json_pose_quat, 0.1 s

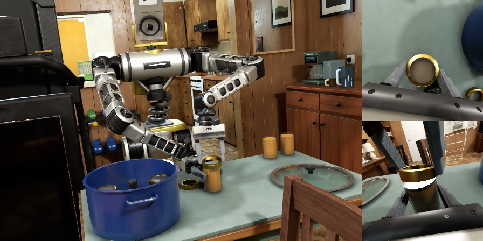R 456 74 75, 96 22 -18, 23 -97 0, 65. L 465 74 131, 21 -6 -98, -28 -96 0, 70. Base. Camera 1526 -345 492, -94 28 -18, 30 95 -9
{"right": {"position": [0.456, 0.074, 0.075], "rotation": [0.073, -0.762, -0.087, -0.637], "gripper": 0.065}, "left": {"position": [0.465, 0.074, 0.131], "rotation": [0.016, 0.984, -0.139, 0.110], "gripper": 0.070}, "base": [0.000, 0.000, 0.000]}

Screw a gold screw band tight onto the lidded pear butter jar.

{"right": {"position": [0.456, 0.074, 0.076], "rotation": [0.072, -0.762, -0.087, -0.638], "gripper": 0.060}, "left": {"position": [0.461, 0.075, 0.129], "rotation": [0.017, 0.983, -0.139, 0.119], "gripper": 0.055}}
